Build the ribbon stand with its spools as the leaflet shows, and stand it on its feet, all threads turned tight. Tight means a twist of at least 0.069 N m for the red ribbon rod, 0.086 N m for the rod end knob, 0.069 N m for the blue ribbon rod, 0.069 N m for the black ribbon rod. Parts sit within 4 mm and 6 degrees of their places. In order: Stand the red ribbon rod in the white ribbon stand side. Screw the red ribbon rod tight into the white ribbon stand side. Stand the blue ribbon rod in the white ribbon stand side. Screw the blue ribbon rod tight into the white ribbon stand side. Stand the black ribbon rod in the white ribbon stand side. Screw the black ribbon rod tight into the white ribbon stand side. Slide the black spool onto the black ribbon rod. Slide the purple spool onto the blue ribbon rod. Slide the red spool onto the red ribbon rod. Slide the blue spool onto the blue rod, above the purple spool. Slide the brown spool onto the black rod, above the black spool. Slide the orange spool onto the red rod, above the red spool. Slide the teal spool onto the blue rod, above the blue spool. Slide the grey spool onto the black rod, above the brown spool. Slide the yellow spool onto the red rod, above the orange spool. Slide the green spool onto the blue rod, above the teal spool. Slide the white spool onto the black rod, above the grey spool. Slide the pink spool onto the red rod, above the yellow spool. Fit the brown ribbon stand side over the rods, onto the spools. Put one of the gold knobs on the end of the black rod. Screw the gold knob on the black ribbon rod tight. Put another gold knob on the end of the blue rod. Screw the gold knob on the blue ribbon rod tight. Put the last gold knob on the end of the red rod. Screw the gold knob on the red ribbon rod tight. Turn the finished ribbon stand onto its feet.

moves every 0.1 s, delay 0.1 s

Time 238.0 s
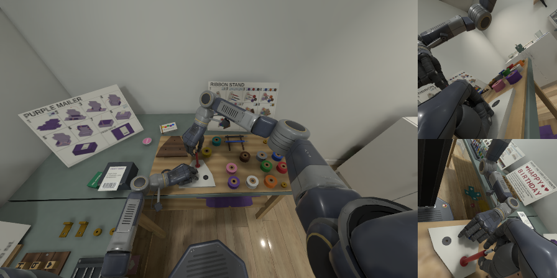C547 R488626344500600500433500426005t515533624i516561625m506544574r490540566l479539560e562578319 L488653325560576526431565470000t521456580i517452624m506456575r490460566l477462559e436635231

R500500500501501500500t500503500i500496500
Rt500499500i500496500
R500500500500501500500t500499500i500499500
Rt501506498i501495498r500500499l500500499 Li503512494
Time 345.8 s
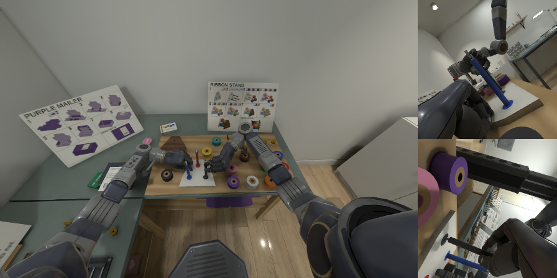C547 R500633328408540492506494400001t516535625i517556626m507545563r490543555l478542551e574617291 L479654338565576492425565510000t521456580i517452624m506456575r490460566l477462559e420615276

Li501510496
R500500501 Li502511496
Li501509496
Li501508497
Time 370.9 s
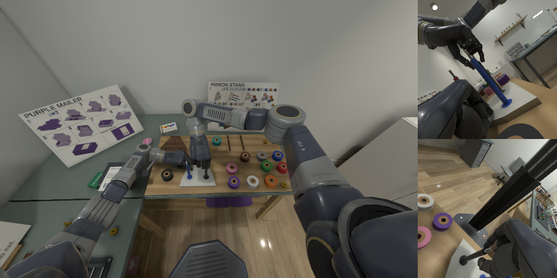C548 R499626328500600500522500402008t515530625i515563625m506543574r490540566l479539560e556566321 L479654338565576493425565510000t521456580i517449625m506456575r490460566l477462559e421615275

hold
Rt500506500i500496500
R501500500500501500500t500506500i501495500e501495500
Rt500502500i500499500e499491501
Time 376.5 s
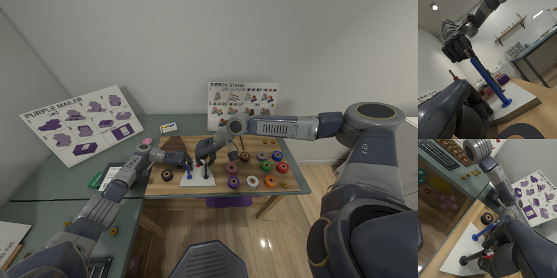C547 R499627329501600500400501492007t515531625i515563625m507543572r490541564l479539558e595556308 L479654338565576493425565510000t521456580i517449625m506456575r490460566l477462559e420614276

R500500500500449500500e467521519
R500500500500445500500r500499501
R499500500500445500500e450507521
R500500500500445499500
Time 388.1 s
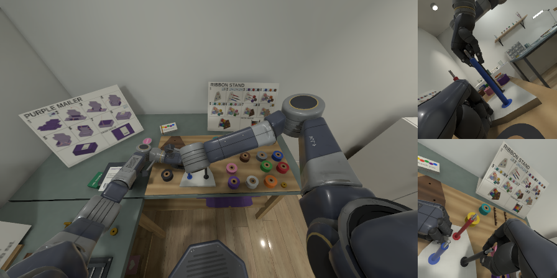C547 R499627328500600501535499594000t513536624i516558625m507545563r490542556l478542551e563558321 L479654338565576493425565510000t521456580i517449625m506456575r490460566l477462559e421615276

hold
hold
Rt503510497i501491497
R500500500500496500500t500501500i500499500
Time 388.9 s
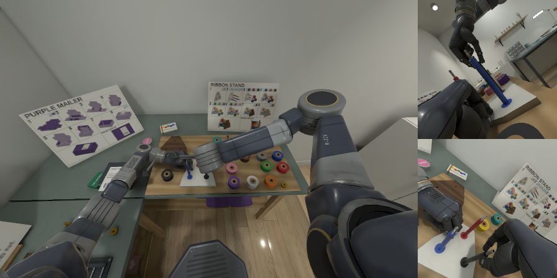C547 R499627328500600500492500600004t513533625i516559625m507545563r490542556l478542551e572554319 L479654338565576493425565510000t521456580i517449625m506456575r490460566l477462559e421614276

R502500499500450500500t500498499i500502500e545483477
R502501500500454500500t500498500i500501500m500500502r500499502l500499501 Li501505498
R501500500499460500500t501499500m500500504r500497503l501497503e516474485
R501499501499469501500m500499504r500499506l500499504e508481490
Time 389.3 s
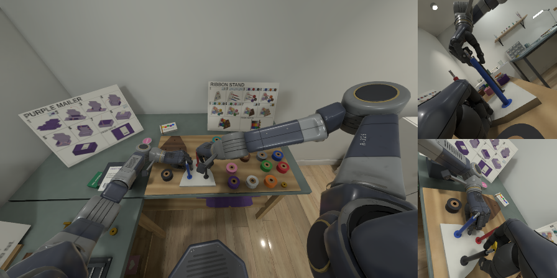C547 R499627328501600500433501574007t514531624i516562625m507545563r490542557l478542551e589545310 L479654338565576493425565510000t521456580i517449625m506456575r490460566l477462559e420615276

R501499502500474501500m499499507l500499503e507494494
R501500502500476500500r500500503l500501504
R500500501500476500500m499501504r500500502l501499505
R500500501500474500500m500500502r500500502e511528500
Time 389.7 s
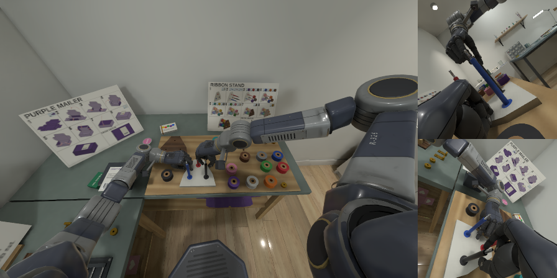C547 R499627328501600501406501535007t515531624i516563625m506543571r490540562l478540556e592541307 L479654338565576493425565510000t521456580i517449625m506456575r490460566l477462559e420615276

R500500500499472500500m500500502r500500502
R500500499499470500500r500500502
R500500499500466501500m500500502r500500502e493535507
R500501500500456500500
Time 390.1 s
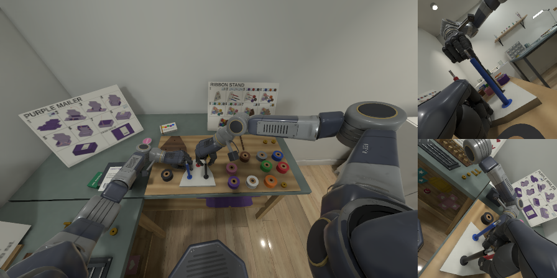C548 R499627328501600500400501492007t515531624i516563625m506544573r490540565l479539559e595555308 L479654338565576493425565510000t521456580i517449625m506456575r490460566l477462559e420615276

R500501500500448500500e467524519
R499500500500446500500
R499500500500446499500e450505521
R500501500500445499500
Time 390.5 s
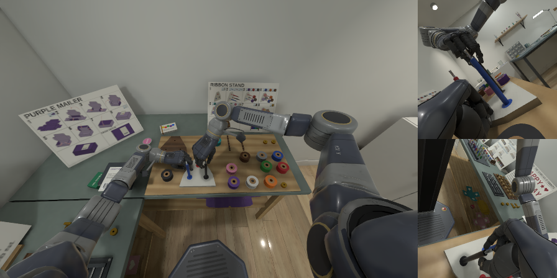C548 R499627328500600500434500425007t515531624i516563625m506544574r490540566l479539559e583566314 L479654338565576493425565510000t521456580i517449625m506456575r490460566l477462559e420615276

R500500500500445499500e444496515
R500500500501445499500e448492510
R500500501501454499500
R501500501501475499500
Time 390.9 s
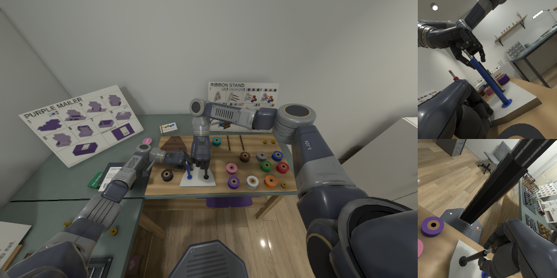C548 R499627328499600500500500400007t515531624i516563625m506544574r490540566l479539559e562565321 L479654338565576493425565510000t521456580i517449625m506456575r490460566l477462559e421615276

hold
hold
R501500501
hold
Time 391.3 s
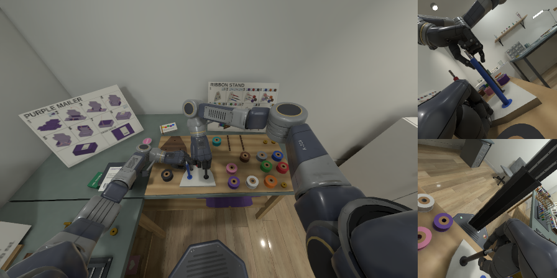C548 R499627328500600500522500402007t515531624i516563625m506544574r490540566l479539559e556565321 L479654338565576493425565510000t521456580i517449625m506456575r490460566l477462559e420615276

Re499504500
Re499510500
Rt501503500i500498500e500514499
Ri500497500
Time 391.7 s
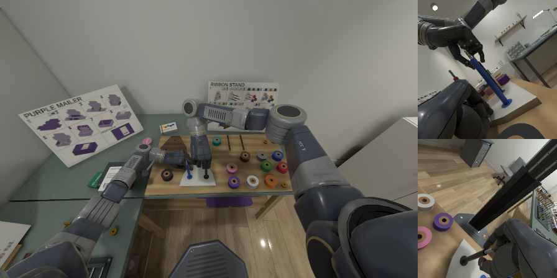C548 R499626328500600500522500402007t515531624i516563625m506544574r490540566l479539559e556566321 L479654338565576493425565510000t521456580i517449625m506456575r490460566l477462559e420615275

Rt500504500e500497500
R500501500500501500500t500503500i500497500 Li500505498
Rt500503500i500497500
R501500500500501500500t500503500i500501500
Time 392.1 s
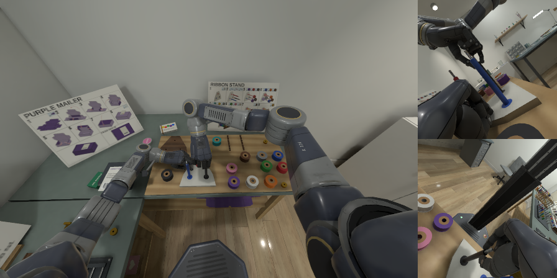C548 R499627328500600501521500402002t515535624i516560625m506544574r490540566l479539559e556567321 L479654338565576493425565510000t521456580i517449625m506456575r490460566l477462559e420615276

Rt500501499i500498499
R500501500500501500500t501507498i501492498m500500498r500500498l500500498
R500501500500505500500t501512496i502486496m500500497r500500497
R501500500500522500500t501513495i502486495m500500497l501500497
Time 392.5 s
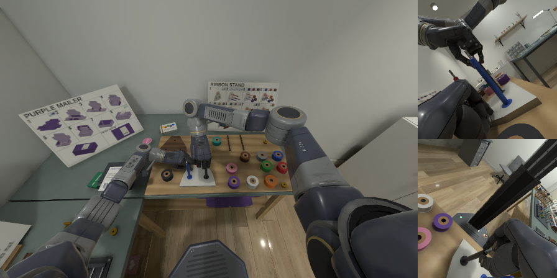C548 R499627328500600500519500402000t515536624i516559625m506544573r490540565l479539559e557567321 L479654338565576493425565510000t521456580i517449625m506456575r490460566l477462559e420615275

R501500500500541500500t501514496i502486495m500500497r500500497e534509495
R501501500500550500500m500500497r500500497l501501497
R501500500500553501500m500500497
R501500500501554501500t502514495m500500497r500500497l500500498e552511481
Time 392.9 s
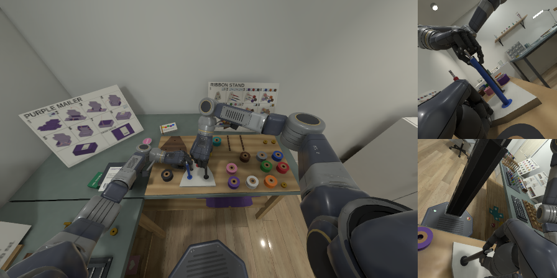C548 R499627328501600500459501409000t515536624i516558625m506544570r490540561l479540555e569571319 L479654338565576493425565510000t521456580i517449625m506456575r490460566l477462559e420615276

R500501500501555501500m500500497l500500498
R500501500500555501500m500500497r500501497l500500498e545499477
R500500500500553501500
R500500500500546501500m500500497l500501498e528484484
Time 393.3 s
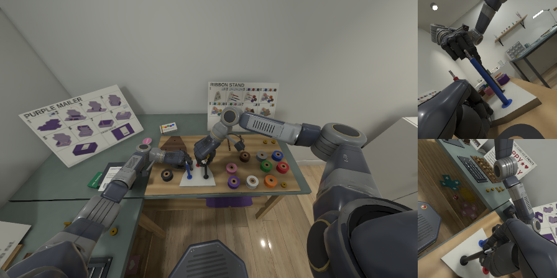C547 R499627328501600501405501469000t515536624i516558625m506544566r491540558l479540553e590573310 L479654338565576493425565510000t521456580i517449625m506456575r490460566l477462559e420615276

R500500500500539501500r499501499
R500500500500536500500
R500500500500534500500m500501498r499501499l500501499e502470501
R500500500500532500500
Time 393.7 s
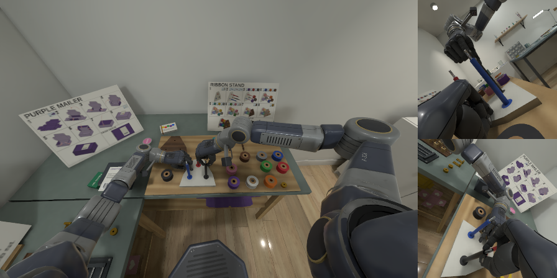C547 R499627328501600500404501528000t515536624i516558625m506544564r490541557l479541551e599565305 L479654338565576493425565510000t521456580i517449625m506456575r490460566l477462559e420615276

R499501499500532500500
R500501500500535500500r500501499
R500500500500540500500e483517512
R499500500500544500500e471518518 Le502502500
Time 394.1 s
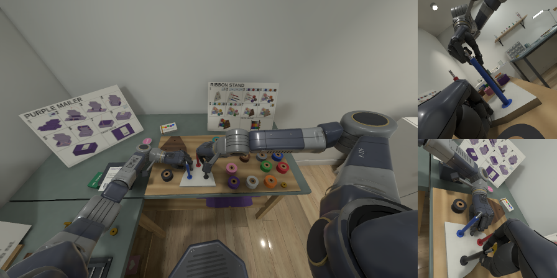C547 R499627328501600500430501571000t514537624i516558625m506545562r490542556l478542551e596562307 L479654338565576493425565510000t521456580i517449625m506456575r490460566l477462559e420615276

R499500501501549500500 Li501505498
R500500501501553500500e447518523
R500500501500555500500
R500500500500552499500e444505516
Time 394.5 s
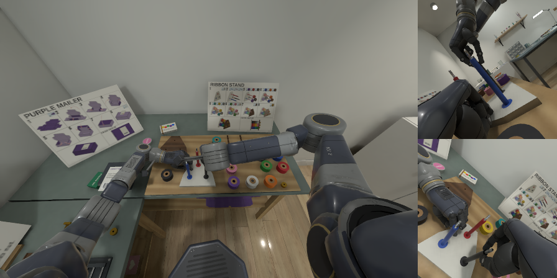C547 R499627328499600500497500600000t514536624i516558625m506545562r490543556l478542551e580569316 L479654338565576493425565510000t521456580i517449625m506456575r490460566l477462559e420615276

R500500500500532498500t504514495i502488495r500501500
R500500500500511498500
hold
hold
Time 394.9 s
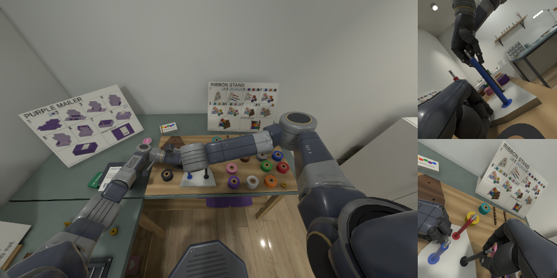C547 R499627328500600501535499594000t514536624i516558625m506545562r490543556l478542551e565571320 L479654338565576493425565510000t521456580i517449625m506456575r490460566l477462559e420615276

Rt503511497i502490497e497493501
R500500500500496500500t501504499i501497499e502487501
R500500500500478500500t500499500i500501500e522484498
R500500501499458500500t500498500i500502500 L502511497
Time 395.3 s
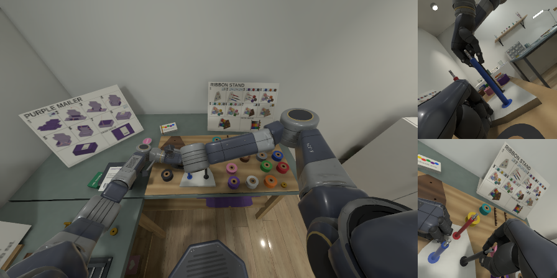C547 R499627328501600501533499594001t514536624i516558625m506545562r490543556l478542551e565568320 L479654338565576493425565510000t521456580i517449625m506456575r490460566l477462559e420615276

R501501500499449500500t500497500i499503500e554482484
R502500499500447500500
R501500499500450500500i500501500e548482477
R501501499499453500500t500499500m500500502r500499501l500499501
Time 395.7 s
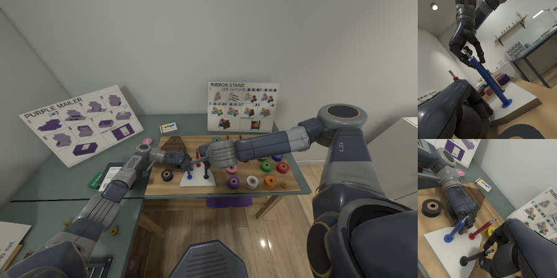C548 R499627328501600500464500593006t514533624i516561625m506545562r490543556l478542551e585561314 L479654338565576493425565510000t521456580i517449625m506456575r490460566l477462559e420615276

R500500500499459501500i500501500r500500503e523477484
R500499501499467501500t500498500m500499507r500499504l500499504
R500499501500471501500m500497506r500497505l500499504
R500500501500472501500t501499500m500499507r500498506l501499506
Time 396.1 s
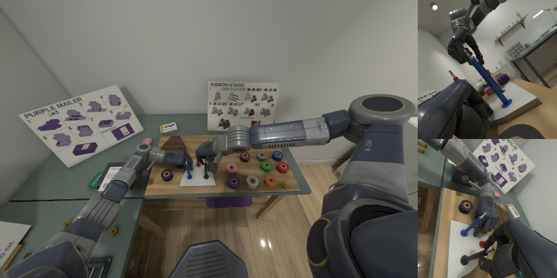C547 R499627328502600500413501550007t514531624i516563625m507544567r490542559l478540553e595551307 L479654338565576493425565510000t521456580i517449625m506456575r490460566l477462559e420615276

R501500501499472500500m500501504r500500504
R500500501499471500500m500501504r500501503l500500503e503521501
R499500500500470501500r500500502l500500502 Li500505498
R499500499500467501500e493532506
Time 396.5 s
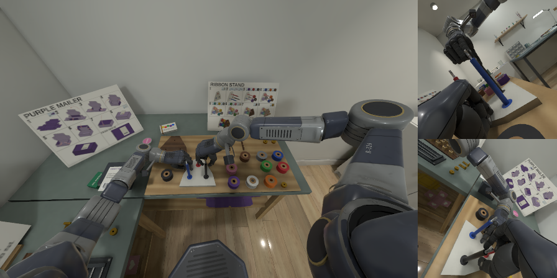C548 R499627328501600500401501515008t515531624i516563625m507544572r490541564l479539558e596554307 L479654338565576493425565510000t521456580i517449625m506456575r490460566l477462559e420615276

R500500499500459500500
R500500500500451499500e471522517
R500500500500448499500m500500501
R499500500500447500500e454506521
